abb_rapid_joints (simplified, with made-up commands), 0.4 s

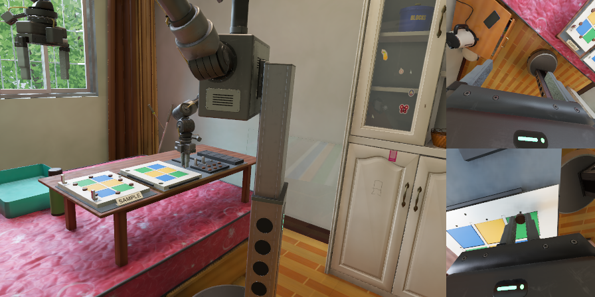R joints 59 47 -97 109 -67 -29 79, 381 -304 855, 0 0 -100, -93 37 0, 20. L joints -16 133 16 105 -72 38 123, 420 506 1311, 0 0 -100, 0 -100 0, 110. Torso joints 887. Base. Camera -243 1154 1337, 27 -93 -24, -96 -29 5
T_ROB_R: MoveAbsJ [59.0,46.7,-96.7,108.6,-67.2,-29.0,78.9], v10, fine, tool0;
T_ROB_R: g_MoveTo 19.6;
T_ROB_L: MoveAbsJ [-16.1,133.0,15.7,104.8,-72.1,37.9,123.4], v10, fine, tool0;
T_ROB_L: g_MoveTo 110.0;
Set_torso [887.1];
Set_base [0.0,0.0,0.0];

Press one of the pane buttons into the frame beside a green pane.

T_ROB_R: MoveAbsJ [58.4,46.5,-97.2,107.4,-65.8,-29.2,77.7], v20, fine, tool0;
T_ROB_R: g_MoveTo 0.0;
T_ROB_L: MoveAbsJ [-16.1,133.0,15.8,104.9,-72.1,37.9,123.4], v10, fine, tool0;
Set_base [-0.1,0.0,0.0];
